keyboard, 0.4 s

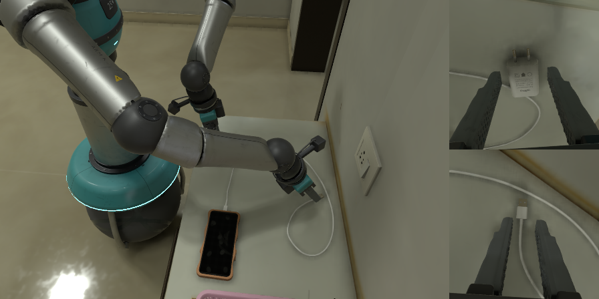R 216 665 499, 49 84 24, 44 -1 -90, 26. L -16 660 675, 23 97 4, -14 -1 99, 53. Camera 714, 0 72 70, 100 0 0

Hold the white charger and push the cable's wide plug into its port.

R> d13 f26 w9 q1 L> d8 f28 s2
